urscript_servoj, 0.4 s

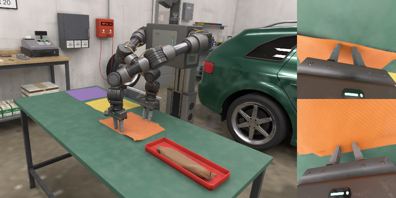R joints 74 -22 -120 86 -69 -22 18, 356 100 815, 18 0 -98, 3 -100 0, 36. L joints 80 -1 -126 49 -59 20 -31, 579 107 815, -12 -1 -99, 3 -100 0, 36. Torso joints 817. Base. Camera 1307 1061 1389, -67 -67 -31, -72 69 5
servoj([1.2986, -0.3835, -2.0875, 1.4986, -1.2007, -0.3914, 0.3190]) # right
rq_move(172) # right
servoj([1.3895, -0.0259, -2.1941, 0.8570, -1.0313, 0.3423, -0.5432]) # left
rq_move(170) # left
set_torso([0.817])
set_base([0.000, 0.000, 0.0000])

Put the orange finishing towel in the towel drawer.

servoj([1.2973, -0.3841, -2.0886, 1.4965, -1.1993, -0.3919, 0.3179]) # right
rq_move(189) # right
servoj([1.3867, -0.0342, -2.2027, 0.8386, -1.0374, 0.3580, -0.5494]) # left
rq_move(188) # left
